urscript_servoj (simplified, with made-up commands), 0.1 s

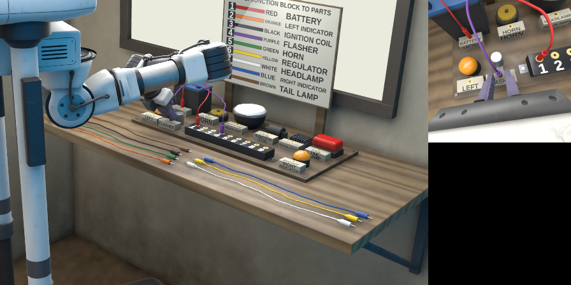R joints 8 101 -104 112 53 -72 95, 693 381 55, 60 22 -77, 35 -94 0, 23. Torso joints 628. Base. Camera -218 -1372 727, 49 80 -36, 86 -51 5
servoj([0.1362, 1.7575, -1.8105, 1.9520, 0.9303, -1.2569, 1.6507])
rq_move(201)
set_torso([0.628])
set_base([0.000, 0.000, 0.0000])

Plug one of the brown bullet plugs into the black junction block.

servoj([0.1498, 1.7675, -1.7904, 1.9725, 0.9511, -1.2612, 1.6411])
